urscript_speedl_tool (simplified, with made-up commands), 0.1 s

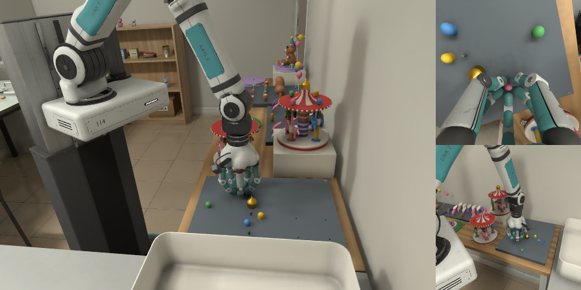R 27 513 711, 0 100 0, 2 0 100, 22, tips 0 -18 147, 19 -6 147, 11 15 146, -12 15 147, -18 -6 146. Base. Camera 533, -3 46 89, 100 7 0

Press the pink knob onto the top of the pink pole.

speedl(in_tool([0.000, 0.000, 0.000, 0.00, 0.00, 0.00]), a=5)
rq_move(234)
set_thumb([0.000, 0.017, 0.001])
set_index([0.000, 0.000, 0.000])
set_middle([-0.007, -0.016, 0.001])
set_ring([0.000, 0.000, 0.000])
set_little([0.017, -0.004, 0.001])
set_base([0.000, 0.000, 0.00])
